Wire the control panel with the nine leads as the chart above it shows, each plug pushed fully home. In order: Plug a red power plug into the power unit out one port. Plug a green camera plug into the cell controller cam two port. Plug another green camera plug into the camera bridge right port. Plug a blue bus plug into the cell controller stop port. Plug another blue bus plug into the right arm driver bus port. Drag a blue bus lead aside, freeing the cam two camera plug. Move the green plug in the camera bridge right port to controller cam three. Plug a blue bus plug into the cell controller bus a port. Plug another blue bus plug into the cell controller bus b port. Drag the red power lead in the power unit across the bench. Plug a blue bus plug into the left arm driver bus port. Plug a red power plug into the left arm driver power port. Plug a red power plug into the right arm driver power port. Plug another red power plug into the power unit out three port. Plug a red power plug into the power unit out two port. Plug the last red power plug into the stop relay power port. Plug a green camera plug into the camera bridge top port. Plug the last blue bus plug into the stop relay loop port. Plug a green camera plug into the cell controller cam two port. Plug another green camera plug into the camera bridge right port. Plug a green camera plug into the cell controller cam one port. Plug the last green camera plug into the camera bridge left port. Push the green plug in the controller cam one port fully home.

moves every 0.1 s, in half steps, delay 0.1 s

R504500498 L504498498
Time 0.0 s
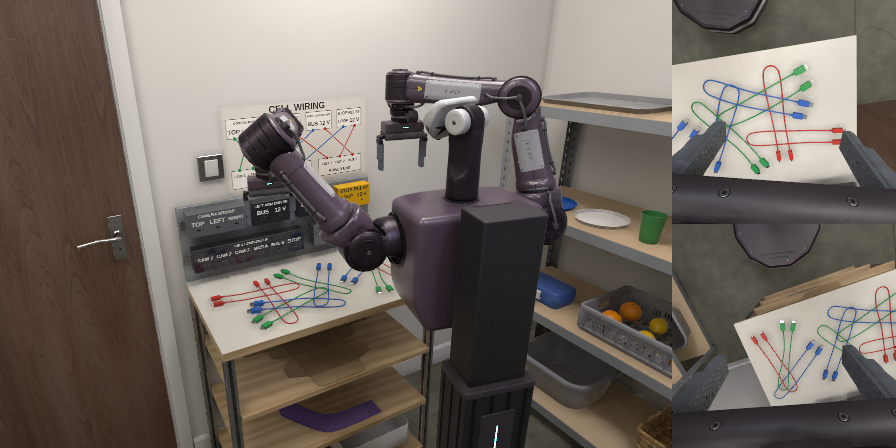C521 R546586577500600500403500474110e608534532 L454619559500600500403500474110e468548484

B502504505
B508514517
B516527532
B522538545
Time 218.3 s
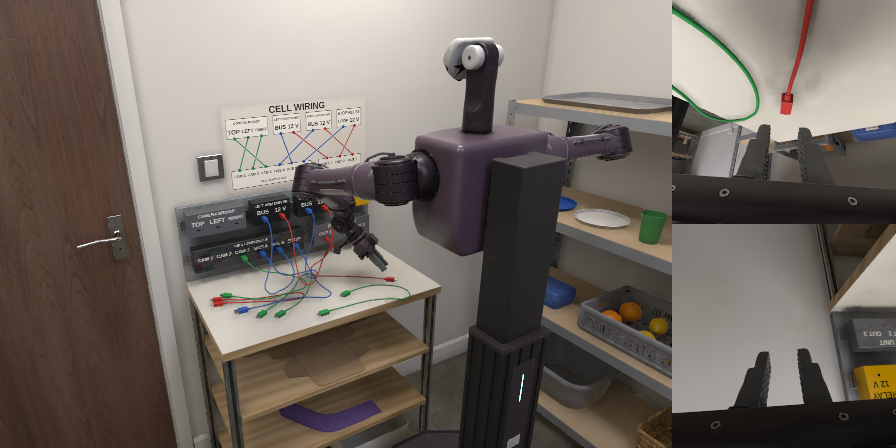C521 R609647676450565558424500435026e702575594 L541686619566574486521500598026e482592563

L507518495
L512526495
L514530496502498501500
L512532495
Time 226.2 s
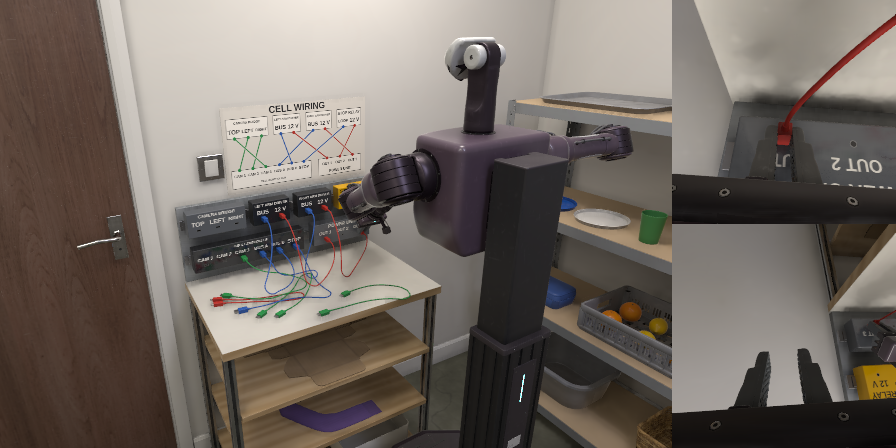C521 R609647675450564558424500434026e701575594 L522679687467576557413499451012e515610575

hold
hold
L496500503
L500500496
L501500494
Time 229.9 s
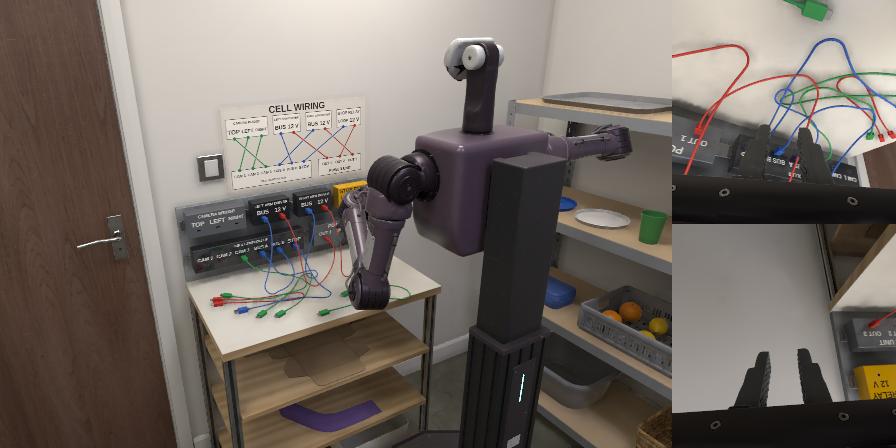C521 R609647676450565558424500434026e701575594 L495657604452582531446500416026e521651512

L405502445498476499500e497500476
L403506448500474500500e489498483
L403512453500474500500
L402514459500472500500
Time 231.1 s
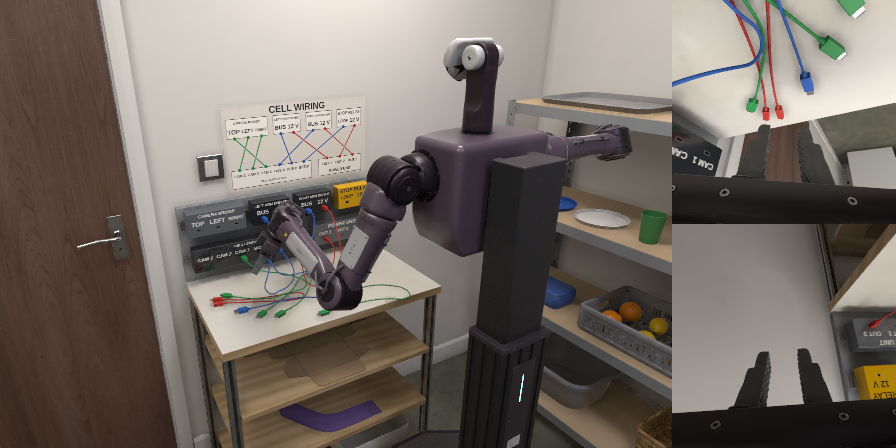C521 R609647676450565558424500435026e701575594 L430668578444583497505500400026e496641505

L421542511501480498500
L431546517500484500500
L446548515500488500500
L462548511501492498500e465470526
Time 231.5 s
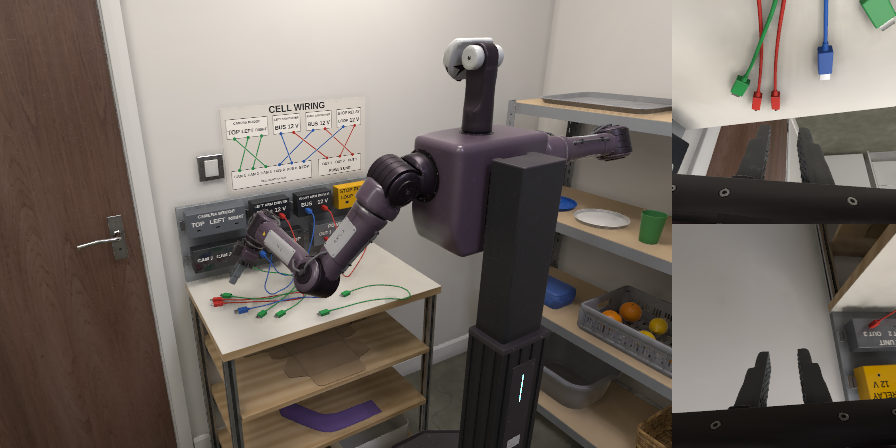C521 R609647676450565558424500435026e701575594 L413678580446584489520499402026e485633511

L477542503
L489532499502500501500
L498518499
hold
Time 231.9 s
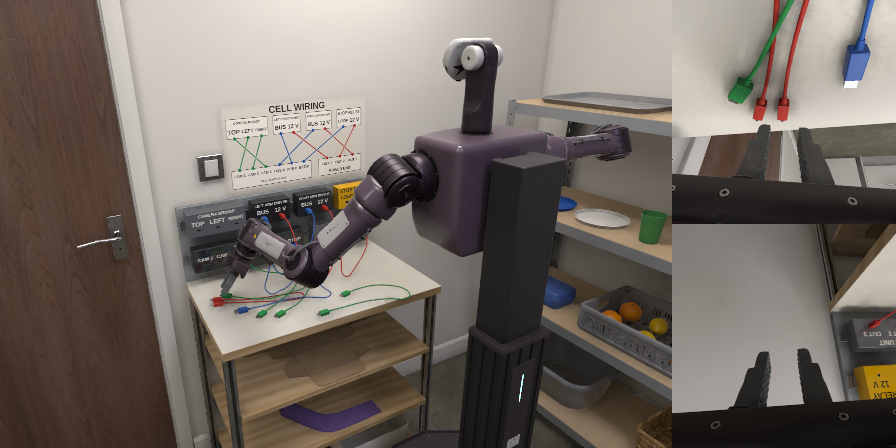C521 R609647676450565558424500435026e702575594 L408686581447584487523500403026e481630512

hold
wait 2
L502500501
L503500502
hold
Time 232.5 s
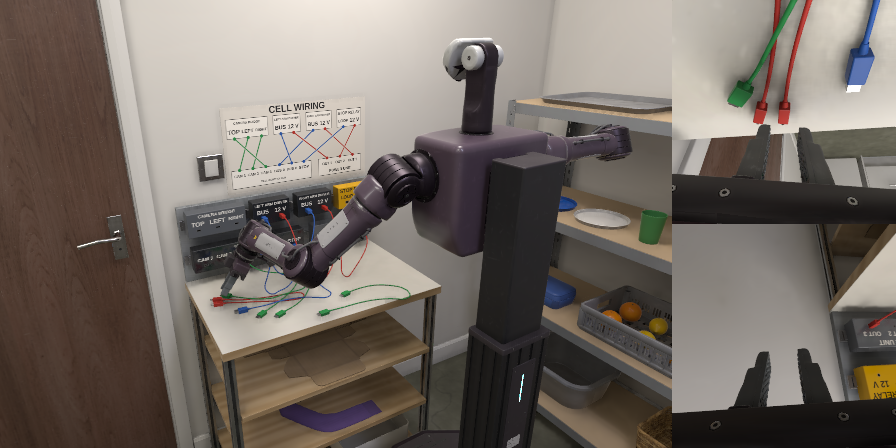C521 R609647676450565558424500435026e702575594 L409687582447584488522500402026e481630512

hold
hold
L493506496500500500495
L486516492499498502500
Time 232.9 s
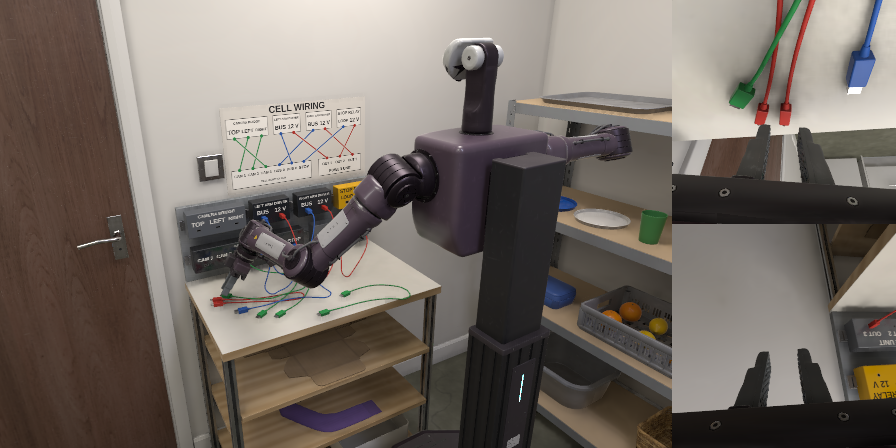C521 R609647676450565558424500435026e702575594 L408687582447584488522500402026e481630512

L481522489
L480526491501500503500
L484528491
L490526494
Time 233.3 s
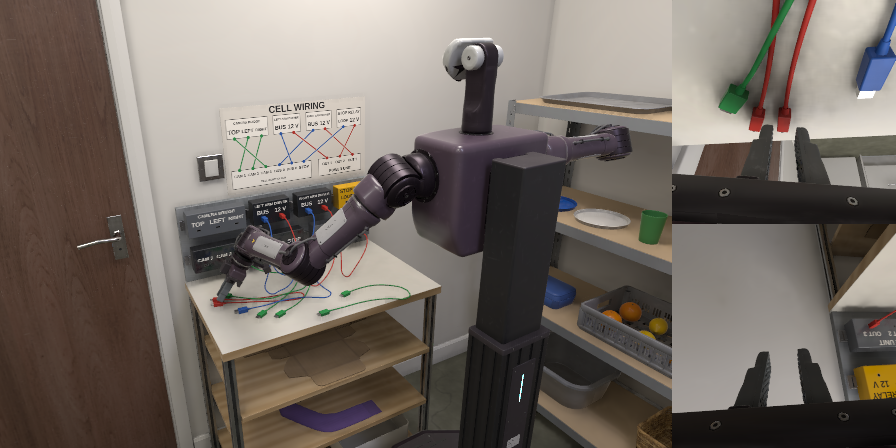C521 R609647676450565558424500435026e702575594 L404693580446583487523500403021e480629513

L495518497
L499512497
L502506497
hold
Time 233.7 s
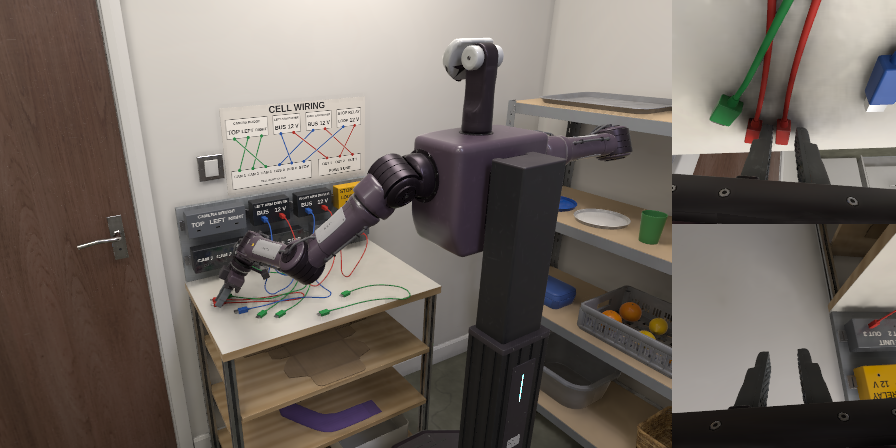C521 R609647676450565558424500435026e702575594 L403696580446583487523500403021e479628514

L501500498
L499500497500500500479
hold
L501498498
hold
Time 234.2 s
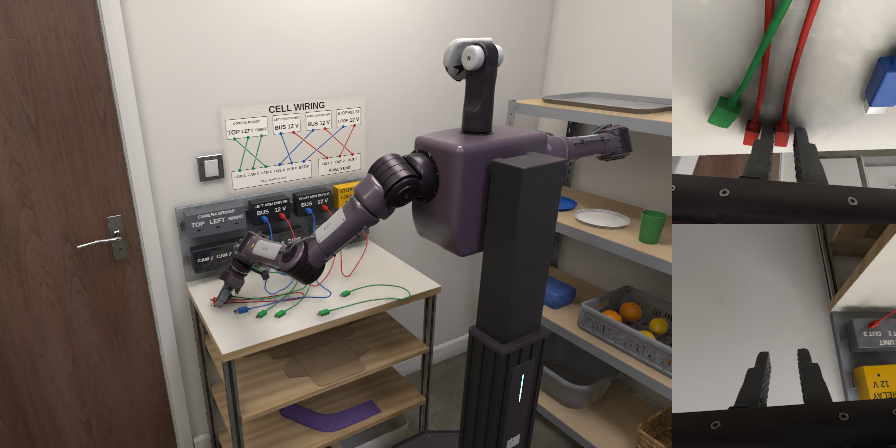C521 R609647676450565558424500435026e702575594 L403697580446583487523500403012e479628514

hold
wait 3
L491494495
L481488489
L466486483499502502500
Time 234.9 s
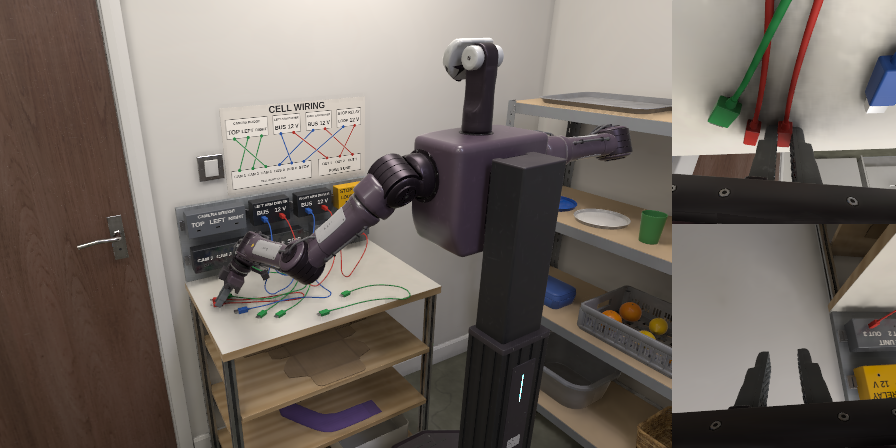C521 R609647676450565558424500435026e702575594 L402696579446583487523500403012e479628514

L457486478500504504500
L450488470501506507500
L444490464500510509500
L442494461500512509500
